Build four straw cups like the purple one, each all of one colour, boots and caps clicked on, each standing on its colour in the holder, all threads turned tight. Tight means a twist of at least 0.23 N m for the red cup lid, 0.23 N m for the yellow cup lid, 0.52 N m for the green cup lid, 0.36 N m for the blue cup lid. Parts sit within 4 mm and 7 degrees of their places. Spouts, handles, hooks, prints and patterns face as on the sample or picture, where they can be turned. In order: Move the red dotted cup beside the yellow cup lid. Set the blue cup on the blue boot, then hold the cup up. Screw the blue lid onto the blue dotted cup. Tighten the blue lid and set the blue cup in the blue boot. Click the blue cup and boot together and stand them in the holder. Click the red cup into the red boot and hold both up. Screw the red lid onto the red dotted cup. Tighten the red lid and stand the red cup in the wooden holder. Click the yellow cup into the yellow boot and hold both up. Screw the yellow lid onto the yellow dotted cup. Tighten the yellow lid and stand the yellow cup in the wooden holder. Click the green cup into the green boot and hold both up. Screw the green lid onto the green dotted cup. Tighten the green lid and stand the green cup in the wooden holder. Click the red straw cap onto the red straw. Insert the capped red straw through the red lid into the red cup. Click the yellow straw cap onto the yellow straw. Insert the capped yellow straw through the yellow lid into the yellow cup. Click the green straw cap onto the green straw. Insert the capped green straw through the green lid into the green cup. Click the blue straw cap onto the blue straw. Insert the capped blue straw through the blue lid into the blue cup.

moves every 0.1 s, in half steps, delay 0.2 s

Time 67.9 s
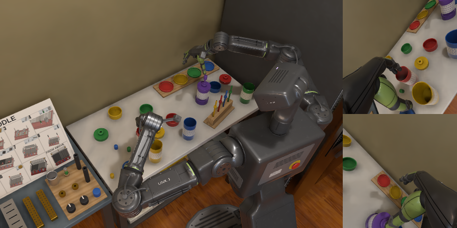C548 R548767565501600501422500562096t515488623i524605624m506606625r490540566l479539559e643724538 L498783476500600500526500403077t515499624i523408625m506407625r490460566l479461559e485749379

L500498510502498499500e495494511
L500498510502498499500e496498508
L500498510500498497500e495498511
L498496511500496497500e494494516
L496496512e493494515
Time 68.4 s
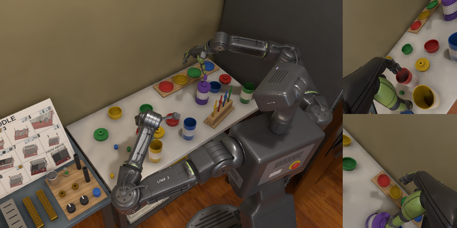C548 R548766565501600501422500562096t515488623i524605624m506606625r490540566l479539559e643724538 L497783479503600500528499404077t515499624i523408625m506407625r490460566l479461559e484749382

L495496513500496500500e493494515
L493496515500494500500e493492517
L492496513500494500500e493492515
L491496511500494500500e494490512
L488494511500492500500e494486512
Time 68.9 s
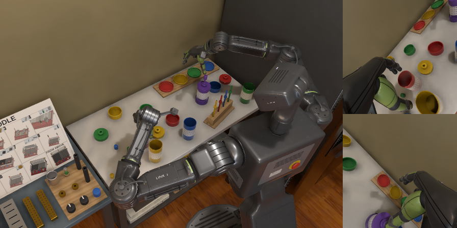C548 R548767565501600501422500562096t515488623i524605624m506606625r490540566l479539559e643724538 L495783482503600500532499405077t515499624i523408625m506407625r490460566l479461559e482747386

L485492513500492500500e493486515
L484494511500492500500e495488513
L481494508500490500500e496490512
L480492507498490501500e495486511
L479492505500490503500e496484508
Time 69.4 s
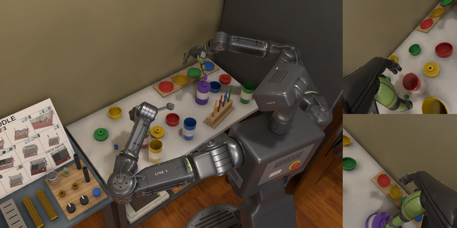C548 R548766565501600501422500562096t515488623i524605624m506606625r490540566l479539559e643724538 L490782485504600500539498408077t515499624i523408625m506407625r490460566l479461559e481743389

L479492505500488503500e496486508
L475492503500488503500e496488505
L474490501501488502500e497482502
L474492498501488502500e498484501
L476492497498488501500e497486502
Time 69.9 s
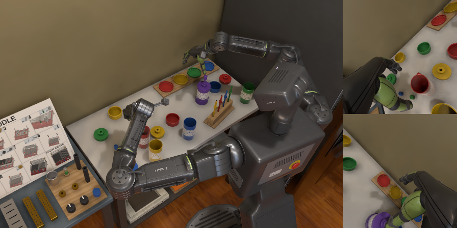C548 R548767565501600501422500562096t515488623i524605624m506606625r490540566l479539559e643724538 L482780487502600500550499413077t515499624i523408625m506407625r490460566l479461559e480739390

L476494497498490501500e497488502
L477492499501490502500e498490501
Re499500498 L479492495501490502500e499490498
L481492494501490502500e497492500
L482492495501492502500e498496501
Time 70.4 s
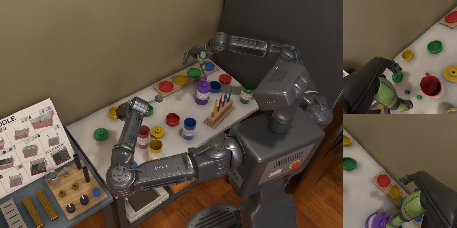C548 R548767565501600501422500562096t515488623i524605624m506606625r490540566l479539559e643724538 L476779486501600499557499418077t515499624i523408625m506407625r490460566l479461559e480735390

Re499500498 L485494496500492500500e500492500
L487494495500492500500
L489494495501494502500
L492496496
L496496498500498500500
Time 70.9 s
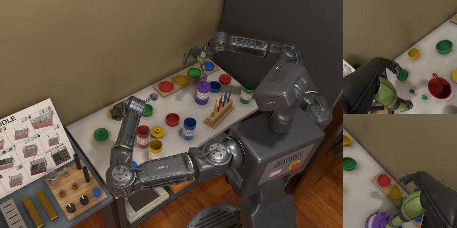C548 R548767565501600501422500562096t515488623i524605624m506606625r490540566l479539559e643724538 L471778485501600500563500422077t515499624i523408625m506407625r490460566l479461559e480734389

L500496497500498500500
hold
hold
hold
R502504486t500505501i500492501m500495500
R500510468500498500500
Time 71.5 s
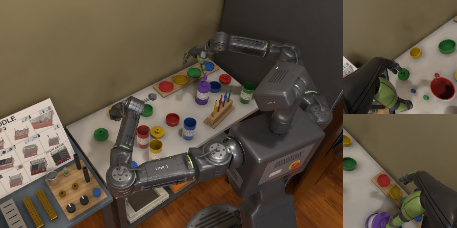C548 R548767565501600501422500562096t515488623i524605624m506606625r490540566l479539559e643724538 L470778485501600500564500423077t515499624i523408625m506407625r490460566l479461559e480734389

R499522442m500495500
R498532421500498500500t500503501i501500500m501500500
R497538405t500513502i500495501m500495500r500501499 L502498499
R496540396498496501500t500503500i500501500m500497500r500501500
R494544394t500513502i499493501m500493501r500500499l500501499
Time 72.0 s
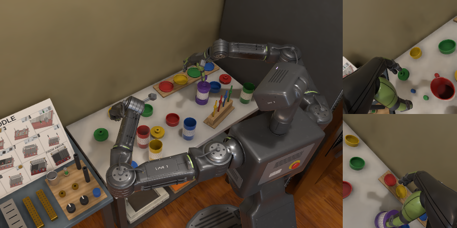C548 R547772551501600501421500561091t515494624i524598625m506601625r490540566l479539559e643726538 L470778485501600500564500423077t515499624i523408625m506407625r490460566l479461559e480734389

R494544394498496501500t500495499i500502499m500499500r500500501l500500501e473514497
R494542394l500500501
R496542396500496500500l500500501
R496542400i500502500m500501500
R497536412500498500500r500500499
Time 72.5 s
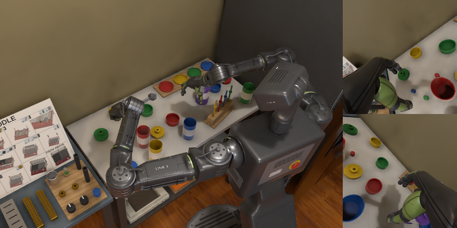C548 R545784523500600500419500559084t515497625i524597625m506597625r490540567l479539560e635731537 L470778485501600500564500423077t515499624i523408625m506407625r490460566l479461559e480734389

R497526433498498501500
R500514458e475506493
R503506481
hold
hold
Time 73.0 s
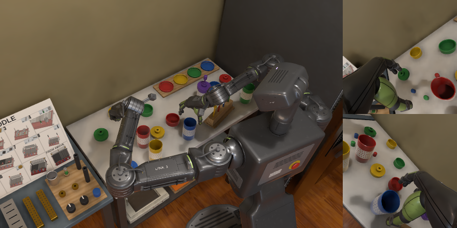C548 R544792505500600500418500558087t515496625i524598625m506598626r490540566l478539560e627735535 L470778485501600500564500423077t515499624i523408625m506407625r490460566l479461559e480734389

hold
R500506500t500504500i500495500m500495500
R500518500
R502532499t500504500i500495500
R503542500t500504500i500495500m500495500
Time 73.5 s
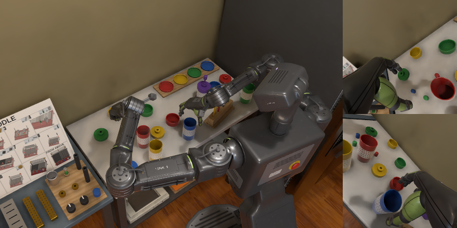C548 R543793505500600500418500557082t515498625i524595625m506595626r490540566l478539560e627736535 L470778485501600500564500423077t515499624i523408625m506407625r490460566l479461559e480734389

R504538499t500504500i500495500m500495500
R503526498i500495500m500495500
R502514499t500503500i500495500m500495500
Rt500503500i500495500m500495500
Rt500503500i500495500m500495500
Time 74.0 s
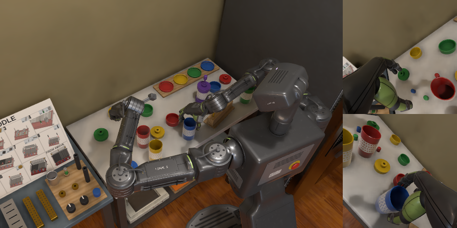C548 R544803505500600500418500557068t515504625i524587625m506587626r490540566l478539560e627742534 L470778485501600500564500423077t515499624i523408625m506407625r490460566l479461559e480734389

Rt500503500i500495500m500495500
Rt500504500i500495500m500495500
Ri500495500m500495500
Rt500505500i500495500m500495500
R504496499500498500500t500501500i500499500m500499500
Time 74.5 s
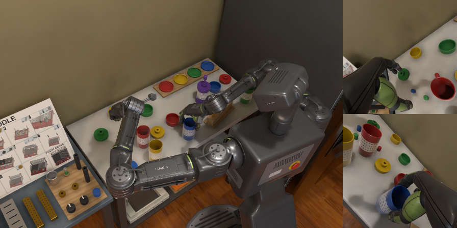C548 R543803505500600500418500557057t515508625i524579625m506580626r490540566l478539560e627742534 L470778485501600500564500423077t515499624i523408625m506407625r490460566l479461559e480734389

Rt501526496i499489498m500488496r500500498l500500498
R502490506t504549486i498477495m499478492r500500497l501500497
R504480517t506561475i497469491m499471488
R506462537500502500500r500500497l501501497e517472507
R507444556t507560473i496466489m500467487r500500497e527458511
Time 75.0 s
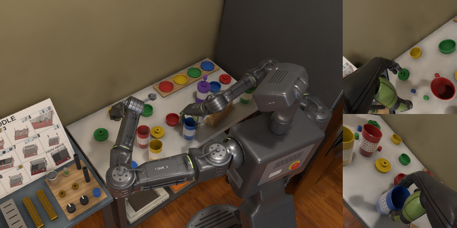C548 R543802506500600500418500557052t515511624i524578625m506578625r490540564l479539558e628741535 L470778485501600500564500423077t515499624i523408625m506407625r490460566l479461559e480734389

R507430573l501500498e538452513 Le501500502
R510422584r500500497l500500498
R511420585t506558475i497469490m497469488l500500498
R512418587t506553480i497472492m496473490r500501497l500500498
R509418586t505548485i497475494m496475492l500501498
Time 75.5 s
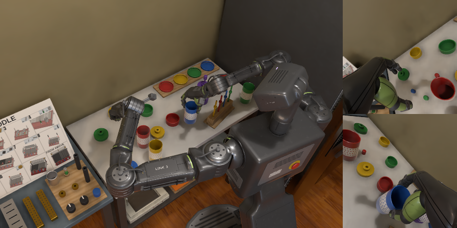C548 R545785524500600500418500557051t515511625i524577625m509578625r490540560l479540554e639729538 L470778485501600500564500423077t515499624i523408625m506407625r490460566l479461559e480734389

R509418586t505543488i497477495m498477493r500501498
R509420586t504540489i498478495m500479493r500501498
R512420587t504538490i498479495m500480494l500501499e509468496
R511422582r499501499e498466494
R511426578t504545487i497476494m500477493r499502499
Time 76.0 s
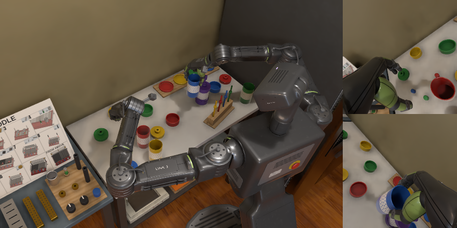C548 R547764548500600499418501557052t516511624i525577625m506578625r490541557l478541552e644721538 L470778485501600500564500423077t515499624i523408625m506407625r490460566l479461559e480734389

R507442563t505553481i497471492m500473490
R507460541t505558476i496469490m500470488
R505478521
Rt505557477i496469491m499471489
R503496500t506556478
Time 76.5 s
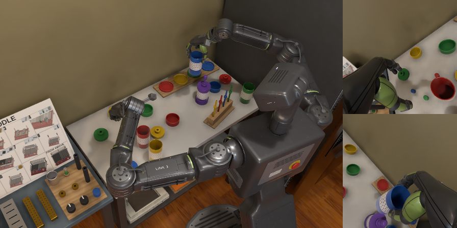C548 R548749565500600499418500557051t515511624i524577625m507577625r490543556l478542551e642716536 L470778485501600500564500423077t515499624i523408625m506407625r490460566l479461559e480734389

Rt506555479i497471492m499472490
Rt505551482i497473493m499474491
Rt504548485i497475494m500476492 B500502504
Rt504546486i498476494m500477492 B501505513
Rt504545487m500478493 B502510527
